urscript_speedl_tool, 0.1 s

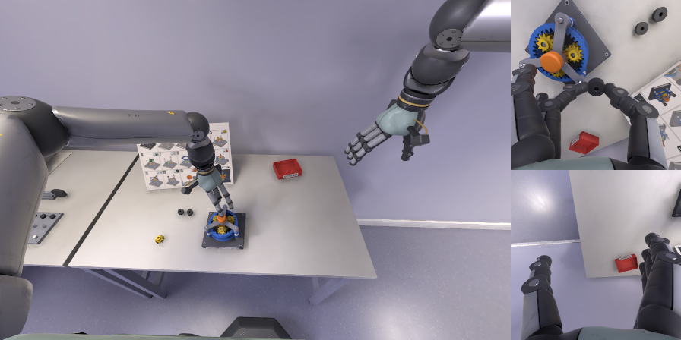R 337 352 384, 0 100 0, -100 0 2, 126, tips 0 -75 145, 23 74 147, 0 74 147, -23 74 147. L -159 591 417, 0 100 0, -69 0 73, 19, tips 0 20 145, 23 -84 142, 0 -17 146, -23 -80 145. Base. Camera 748, 0 73 68, 100 0 0

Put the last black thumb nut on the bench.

speedl(in_tool([0.000, 0.000, 0.000, 0.00, 0.00, 0.00]), a=5) # right
rq_move(0) # right
set_thumb([0.000, 0.000, 0.000]) # right
set_index([0.000, 0.000, 0.000]) # right
set_middle([0.000, 0.000, 0.000]) # right
set_ring([0.000, 0.000, 0.000]) # right
speedl(in_tool([0.048, 0.056, 0.010, 0.00, 0.00, 0.69]), a=5) # left
rq_move(245) # left
set_thumb([0.000, 0.000, 0.000]) # left
set_index([0.000, 0.000, 0.000]) # left
set_middle([0.000, 0.000, 0.000]) # left
set_ring([0.000, 0.000, 0.000]) # left
set_base([0.000, 0.000, 0.00])
